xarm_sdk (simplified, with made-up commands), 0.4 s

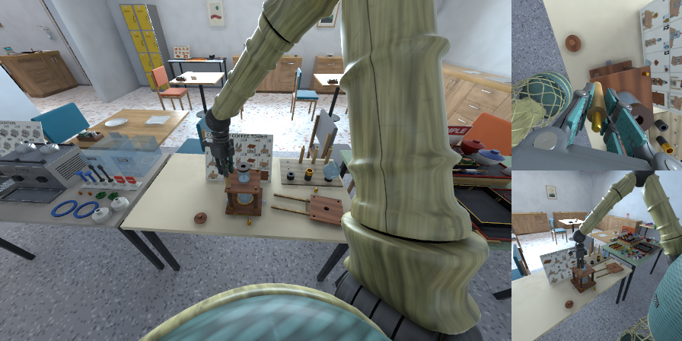R 683 -175 290, 0 0 -100, 49 -87 0, 20. Base. Head -27 41. Camera 126 -39 771, 67 -34 -66, -45 -89 0
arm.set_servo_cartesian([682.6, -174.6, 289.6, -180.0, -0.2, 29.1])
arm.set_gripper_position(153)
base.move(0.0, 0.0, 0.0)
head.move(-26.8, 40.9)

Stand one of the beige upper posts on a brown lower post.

arm.set_servo_cartesian([682.1, -174.6, 279.7, -180.0, -0.2, 29.1])
arm.set_gripper_position(1)
